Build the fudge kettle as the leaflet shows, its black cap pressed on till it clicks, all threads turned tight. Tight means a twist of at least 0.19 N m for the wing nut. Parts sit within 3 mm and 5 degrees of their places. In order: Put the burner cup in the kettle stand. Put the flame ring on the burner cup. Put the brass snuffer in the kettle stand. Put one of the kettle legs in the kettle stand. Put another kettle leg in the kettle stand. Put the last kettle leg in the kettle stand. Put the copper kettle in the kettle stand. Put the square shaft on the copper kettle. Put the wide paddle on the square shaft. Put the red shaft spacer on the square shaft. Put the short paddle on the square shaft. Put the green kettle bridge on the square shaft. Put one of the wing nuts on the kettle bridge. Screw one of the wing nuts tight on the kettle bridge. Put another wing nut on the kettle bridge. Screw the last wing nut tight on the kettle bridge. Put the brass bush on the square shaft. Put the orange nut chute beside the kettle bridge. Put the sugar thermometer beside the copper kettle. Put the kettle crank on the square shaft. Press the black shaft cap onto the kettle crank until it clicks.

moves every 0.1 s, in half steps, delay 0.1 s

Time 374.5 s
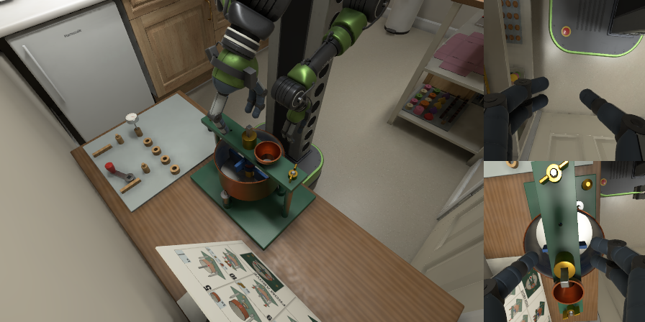C553 R492595349500600500573500569061t500461645i512538647m488538647e490567439 L539675408500600500573500568036t500527646i512474647m488474647e583581449

R402520594501494502500
R398524590
R393526584500498500500
R390530578
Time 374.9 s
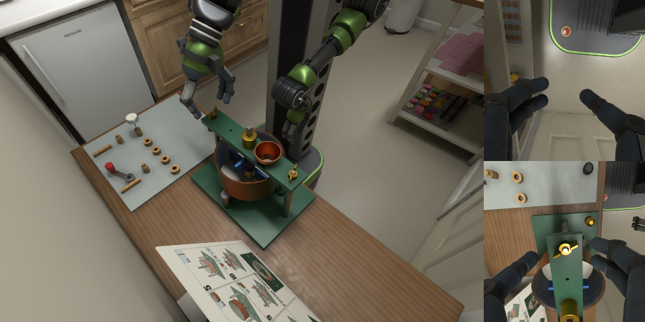C553 R475599365500600500570500571061t500461645i512538647m488538647e482578454 L540675408500600500573500568036t500527646i512474647m488474647e583581449

R388534572500502500500
R387540565
R386542558500506500500
R386546552500508500500
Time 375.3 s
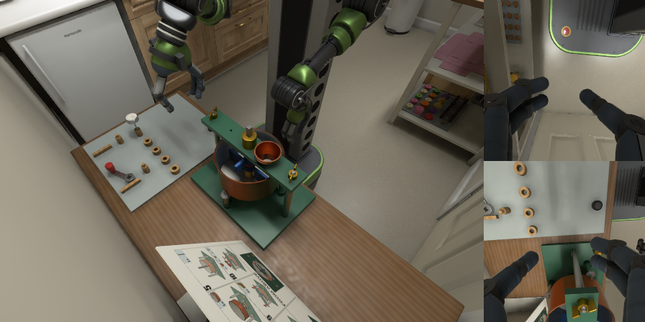C553 R456605377500600500571500570061t500461645i512538647m488538647e475584466 L539675408500600500573500568036t500527646i512474647m488474647e583581449

R384550546500508500500
R382552542501508502500
R381554540500508503500
R381552538498508501500
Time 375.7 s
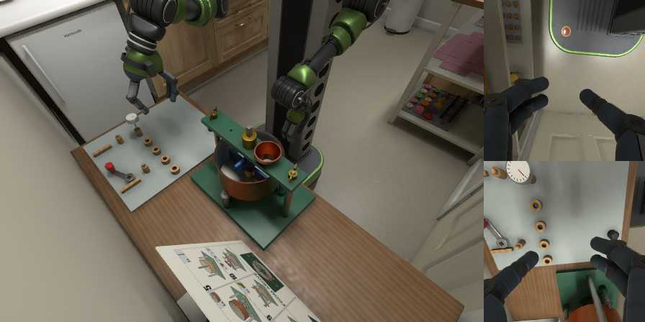C553 R436614384500600500574499567061t500461645i512538647m488538647e470587474 L539675408500600500573500568036t500527646i512474647m488474647e583581449

R381552538498508501500
R390550535500508500500
R404544531500508500500
R432530522
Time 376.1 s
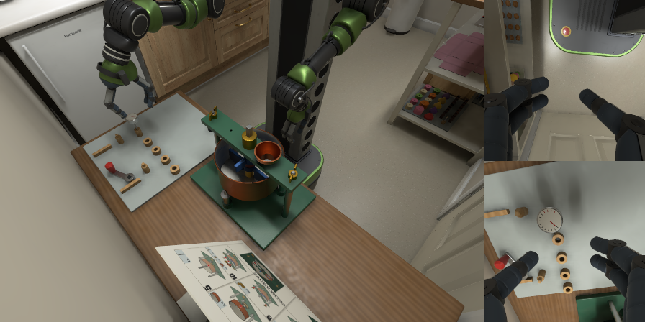C553 R416623390501600500577499564061t500461645i512538647m488538647e466587477 L539675408500600500573500568036t500527646i512474647m488474647e583581449

R462516515
hold
R498500504500500503500
hold
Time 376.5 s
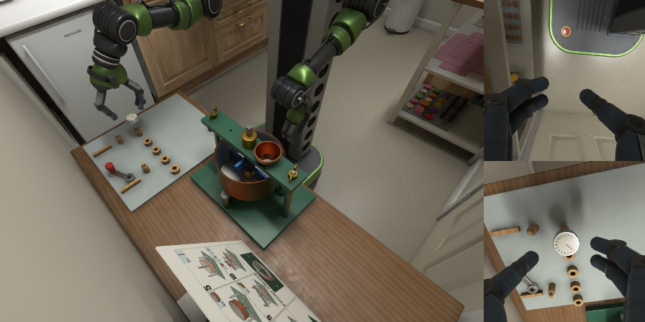C553 R409626392501600500578499562061t500461645i512538647m488538647e464587477 L539675408500600500573500568036t500527646i512474647m488474647e583581449

hold
R501516502498500501500
R501532504497500503500
R501542504497500503500
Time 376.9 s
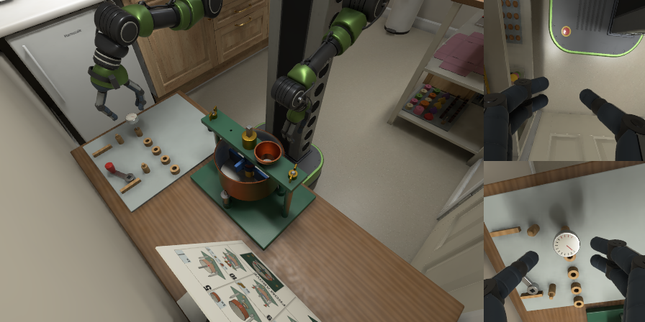C553 R409627392499600500578501562061t500461645i512538647m488538647e464587478 L539675408500600500573500568036t500527646i512474647m488474647e583581449

R501538504
hold
hold
R501502502
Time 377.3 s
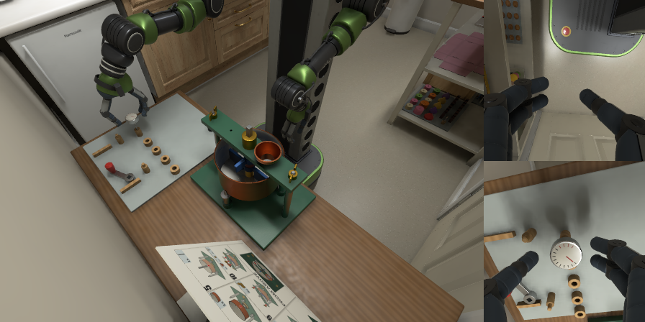C553 R409633393498600499578502562061t500461645i512538647m488538647e465588479 L539675408500600500573500568036t500527646i512474647m488474647e583581449

hold
hold
hold
Rt500508500i500492500m500492500
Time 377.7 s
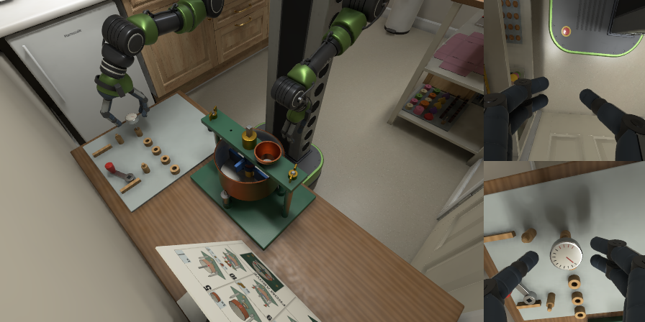C553 R409634393498600499578502562061t500461645i512538647m488538647e465588480 L539675408500600500573500568036t500527646i512474647m488474647e583581449

Rt500512500i500488500m500488500
Rt500512500i500488500m500488500
Rt500505500i500496500m500496500
Rt500505499i500496499m500496499
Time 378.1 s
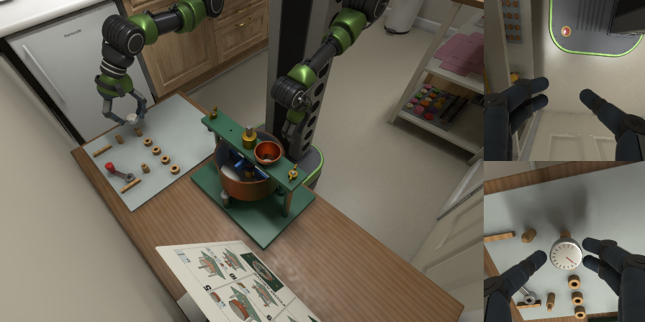C553 R409634393498600499578502562039t500472645i512528647m488528647e465588480 L539675408500600500573500568036t500527646i512474647m488474647e583581449

Rt500503500i500496500m500496500
Ri500497499m500497499
Rt500508498i500493498m500493498
Rt500513496i500489497m500490497
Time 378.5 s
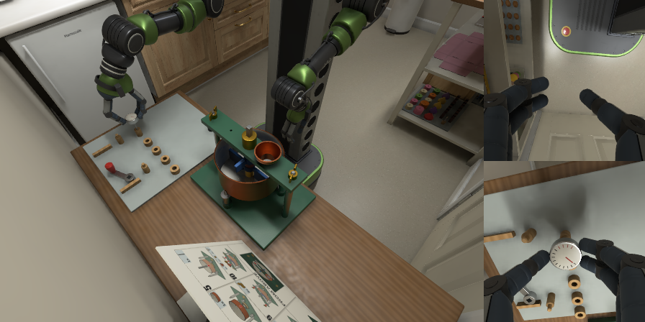C553 R409634393498600499578502562033t500474645i512525646m488525646e465588480 L539675408500600500573500568036t500527646i512474647m488474647e583581449

Rt500514495m500490497
R501486502t500513496i500489498m500489498
R501466502i500489497
R503444497
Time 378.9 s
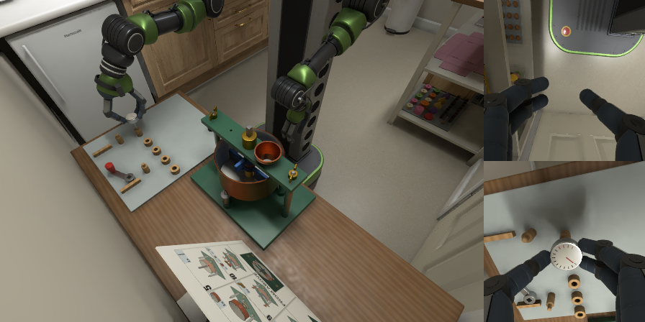C553 R409633393498600499578502562030t500477644i512524646m488523646e465588480 L539675408500600500573500568036t500527646i512474647m488474647e583581449

R509430492m500489497
R524424473
R546424446
R567428425
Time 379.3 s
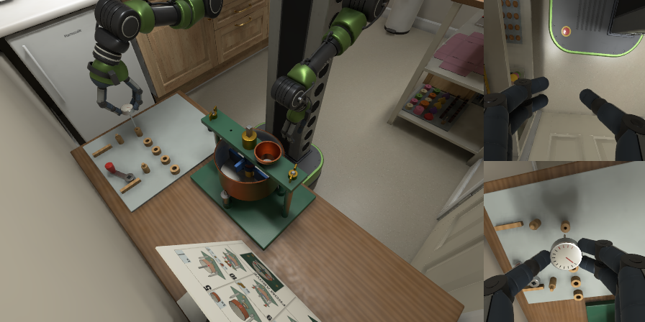C553 R411621390498600499578502562030t500477644i512524646m488523646e464587477 L539675408500600500573500568036t500527646i512474647m488474647e583581449

R581432413502502499500
R588436412
R593436415
R599436421500502500500
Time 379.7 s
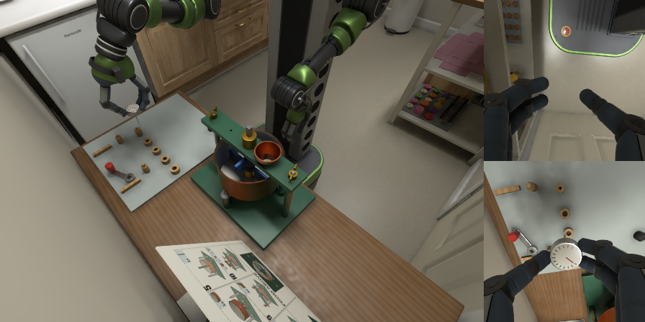C553 R424610375499600499579501562030t500477644i512524646m488523646e464583466 L539675408500600500573500568036t500527646i512474647m488474647e583581449

R601438427
R606438436
R611440442500502497500
R617440451
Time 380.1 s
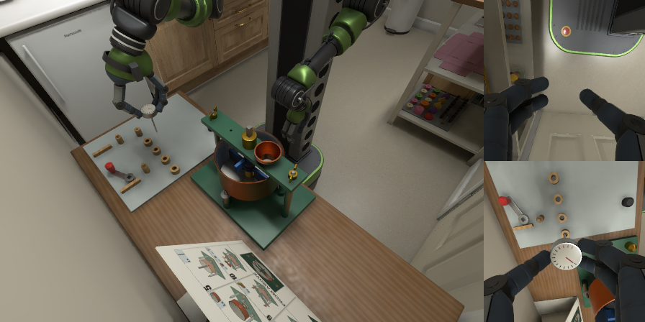C553 R442600363498600500579501561030t500477644i512524646m488523646e468578454 L539675408500600500573500568036t500527646i512474647m488474647e583581449

R620442458500500497500
R624444468500498500500
R626446477500496500500
R627446481
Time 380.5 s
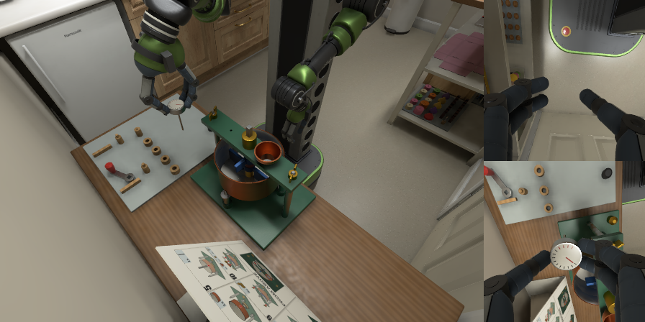C553 R462590355499600500579501561030t500477644i512524646m488523646e476572445 L540675408500600500573500568036t500527646i512474647m488474647e583581449

R627446481
R616464483502498499500
R590492487
R559510494
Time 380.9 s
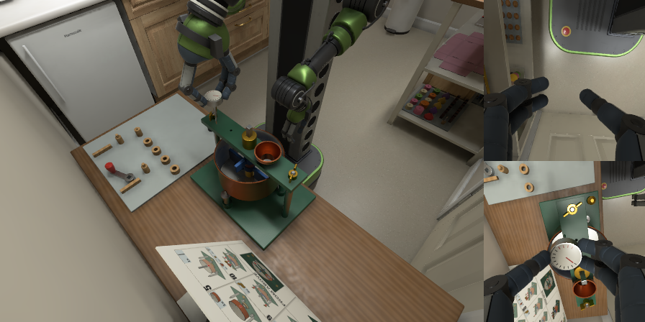C553 R483583351499600500578500562030t500477644i512524646m488523646e485567439 L540675408500600500573500568036t500527646i512474647m488474647e583581449

R528510499
R510504502499500498500
hold
hold
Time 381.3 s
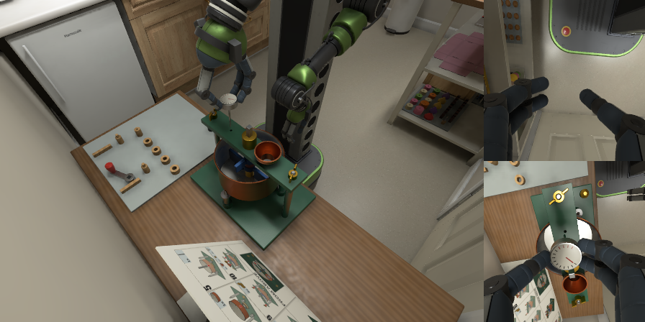C553 R489584350500600501578500562030t500477644i512524646m488523646e488566438 L540675408500600500573500568036t500527646i512474647m488474647e583581449

hold
R498506504500500497500
R495514507499498496500
R495518507
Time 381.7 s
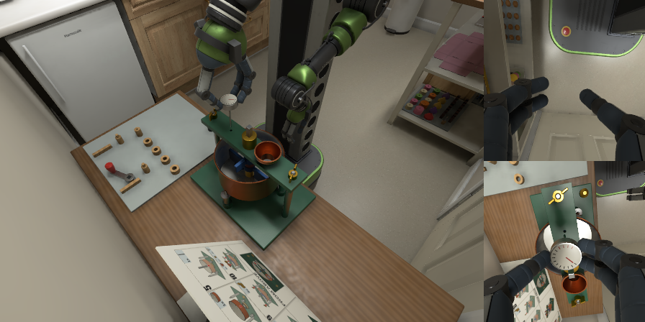C553 R489585351501600500578499562030t500477644i512524646m488523646e488566438 L540675408500600500573500568036t500527646i512474647m488474647e583581449

R497518505
R498516504
R500516503
R500510503
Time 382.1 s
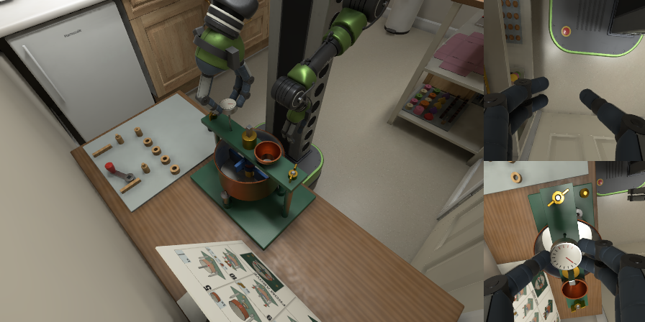C553 R488588351502600500578499563030t500477644i512524646m488523646e487568440 L539675408500600500573500568036t500527646i512474647m488474647e583581449

hold
R500500503
hold
hold
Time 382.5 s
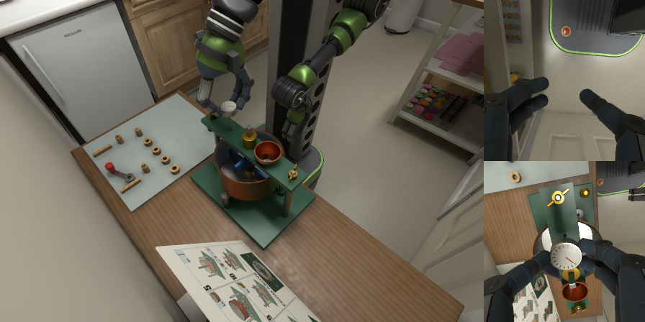C553 R488590351502600500578499563030t500477644i512524646m488523646e487568440 L540675408500600500573500568036t500527646i512474647m488474647e583581449

R500518503
R500540503500502500500
R500562503
R500568503
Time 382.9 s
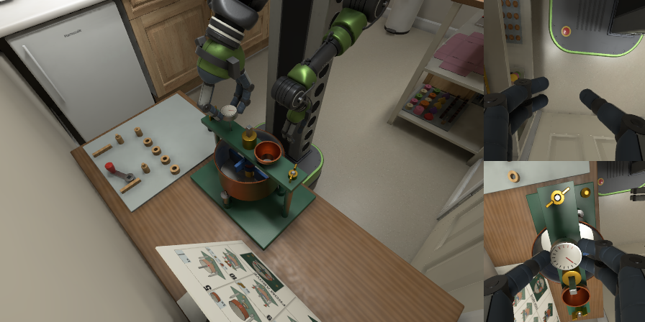C553 R488594351502600500578499563030t500477644i512524646m488523646e487569441 L540675408500600500573500568036t500527646i512474647m488474647e583581449

R500560503
R501546502500500500500
R501526502
hold
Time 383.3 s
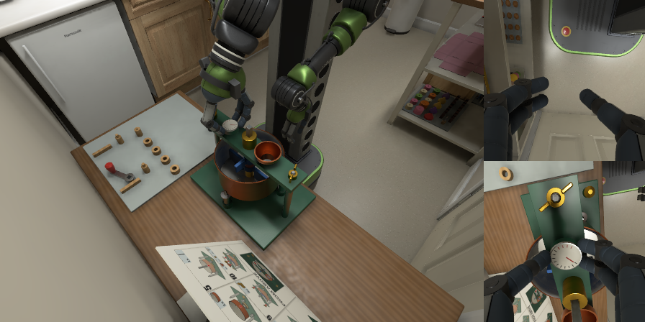C553 R488604351502600501578498562029t500477644i512523646m488523646e487571443 L540675408500600500573500568036t500527646i512474647m488474647e583581449

hold
hold
Rt500506499i500495499m500494499
Rt500501500i500500501m500500501
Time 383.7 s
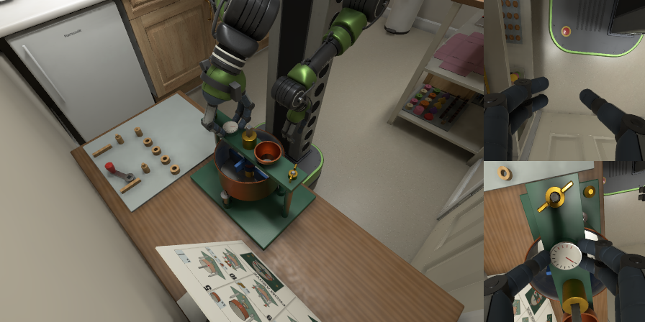C553 R488604351502600500578498562029t500477644i512523646m488523646e487571444 L540675408500600500573500568036t500527646i512474647m488474647e583581449

Rt500499500i500502500m500502500
Rt500497500i500503500m500503500
Rt500497500i500504500m500504500
Ri500503500m500503500
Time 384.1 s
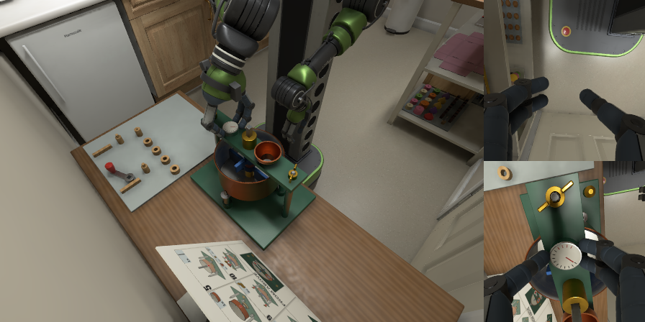C553 R488604351502600500578498562034t500474645i512525646m488525646e487571444 L540675408500600500573500568036t500527646i512474647m488474647e583581449

Ri500503500m500503500
Ri500503500m500503500
R501490504
R501472504i500503501m500503501
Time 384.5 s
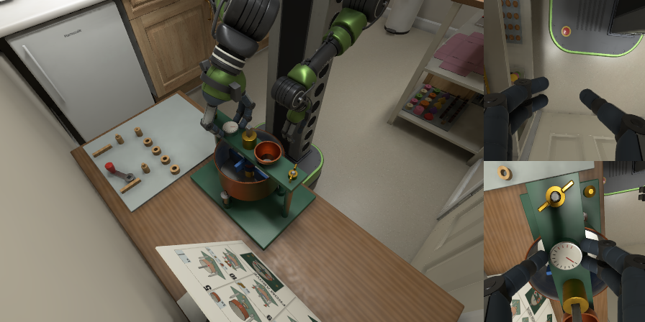C553 R488604351502600500578498562037t500473645i512527646m488527646e487571444 L540675408500600500573500568036t500527646i512474647m488474647e583581449

R500464503
R500472503t500498500i500501500
hold
R500494503t500498501
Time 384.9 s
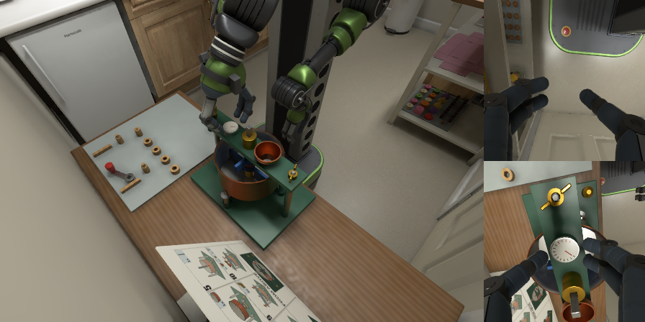C553 R488600351502600500578498562040t500472645i512529646m488529647e487570443 L540675408500600500573500568036t500527646i512474647m488474647e583581449

hold
hold
R476482503501498502500t500504500i500497501m500496500
R447468504501496502500t500505500i500491501m500495500
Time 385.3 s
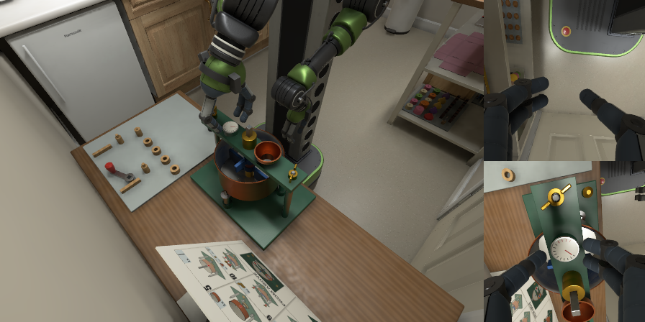C553 R488600351502600501578498562042t500470646i512529646m488529647e487570443 L540675408500600500573500568036t500527646i512474647m488474647e583581449

R413468504503494503500t500505500i500496501m500495500
R389480507504490505500t500505500i500495500m500495500
R373494507504488505500t500502500i500499500m500498500
R368502507504488505500t500504499i500495499m500497499
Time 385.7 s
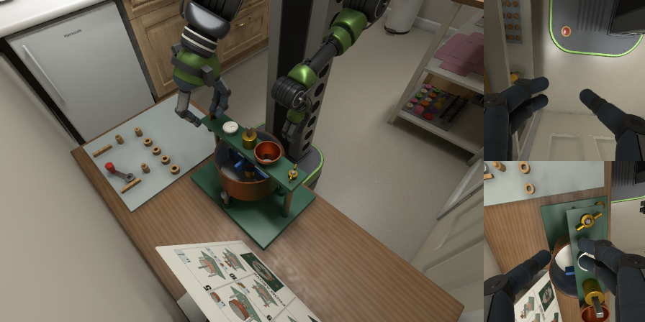C553 R473595351500600502575499566030t500476646i512523647m488523647e482570442 L540675408500600500573500568036t500527646i512474647m488474647e583581449

R371512507504488505500t500502500i500497500m500497500
R371518507502488506500t500505499i500496499m500496499
R373528507502488506500t500501500i500499500m500498500
R375536506502488506500
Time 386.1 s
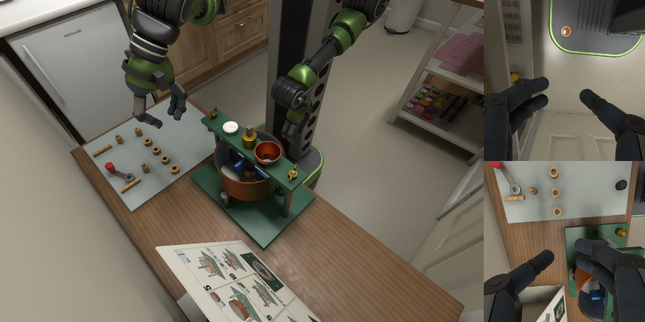C553 R451598352497600505570499571023t500480645i512520646m488520646e473571443 L540675408500600500573500568036t500527646i512474647m488474647e583581449

R379548508502488506500
R382556508502488506500
R386566507502490506500
R392572507502490506500
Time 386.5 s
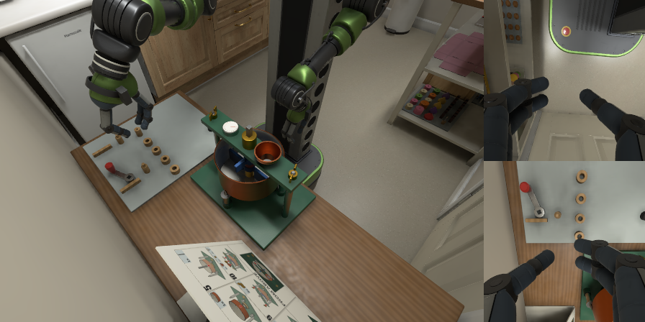C553 R430606353494600507565499576023t500480645i512520647m488520646e465571444 L539675408500600500573500568036t500527646i512474647m488474647e583581449

R396578506501488504500
R399582506501488504500
R400584505501488504500
R406584505501490504500
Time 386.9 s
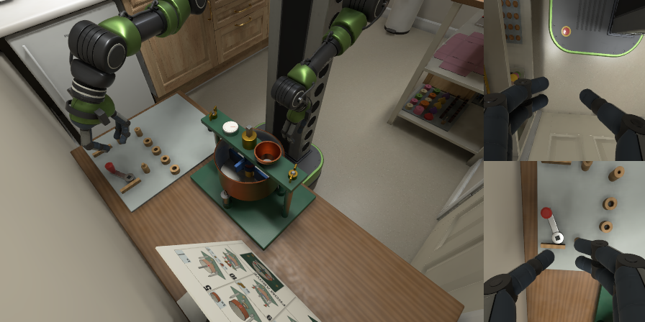C553 R412620354491599508560499580023t500480645i512520647m488520646e458570445 L539675408500600500573500568036t500527646i512474647m488474647e583581449

R427580505501492504500
R451572505498494504500
R477548504
R491524502
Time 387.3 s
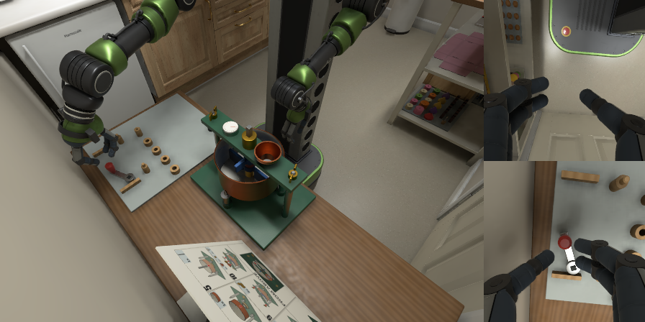C553 R400634354489599508556499583023t500480645i512520647m488520646e451566442 L539675408500600500573500568036t500527646i512474647m488474647e583581449

R498504501
hold
R500498503500500500500
hold
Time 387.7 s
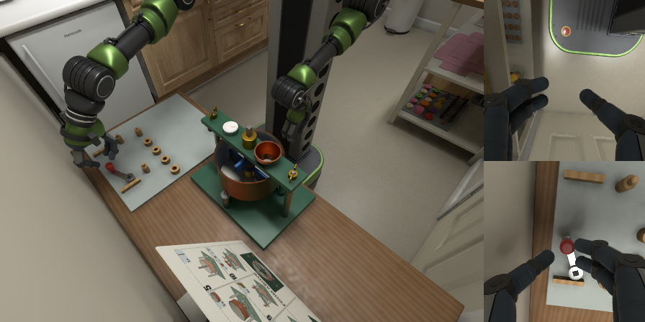C553 R399635354488599508556500583023t500480645i512520647m488520646e451566442 L540675408500600500573500568036t500527646i512474647m488474647e583581449

R500510503
R501530504
R501546504
R501548504
